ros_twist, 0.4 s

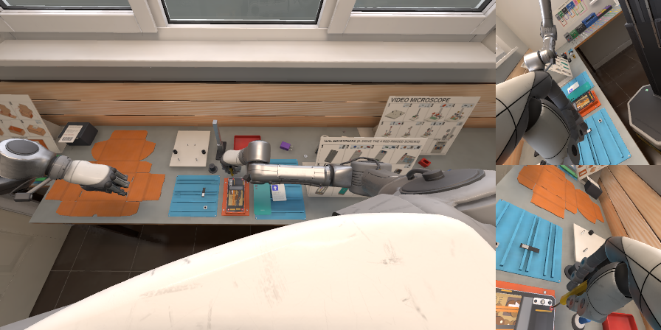R 503 -70 116, 6 0 -100, 66 75 4, 4, tips 17 38 134, 26 58 135, 8 58 135, -11 38 70. L 451 300 273, -6 -16 -98, 31 94 -17, 0, tips 23 -48 87, 19 -52 135, 6 -47 80, -11 -44 71. Base. Head -18 60. Camera 119 -19 829, 47 -16 -87, -31 -95 0

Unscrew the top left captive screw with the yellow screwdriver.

right_twist: {linear: {x: 0.000, y: 0.000, z: -0.014}, angular: {x: 0.00, y: 0.00, z: 0.00}}
right_gripper: {position: 0.000}
right_thumb: {thumb_x: 0.000, thumb_y: 0.000, thumb_z: 0.000}
right_index: {index_x: 0.000, index_y: 0.000, index_z: 0.000}
right_middle: {middle_x: 0.000, middle_y: 0.000, middle_z: 0.000}
right_ring: {ring_x: 0.000, ring_y: 0.000, ring_z: 0.000}
left_twist: {linear: {x: 0.000, y: 0.000, z: 0.000}, angular: {x: 0.00, y: 0.00, z: 0.00}}
left_gripper: {position: 0.000}
left_thumb: {thumb_x: 0.000, thumb_y: 0.000, thumb_z: 0.000}
left_index: {index_x: 0.000, index_y: 0.000, index_z: 0.000}
left_middle: {middle_x: 0.000, middle_y: 0.000, middle_z: 0.000}
left_ring: {ring_x: 0.000, ring_y: 0.000, ring_z: 0.000}
cmd_vel: {linear: {x: 0.000, y: 0.000}, angular: {z: 0.000}}
head: {pan: 0.00, tilt: 0.00}
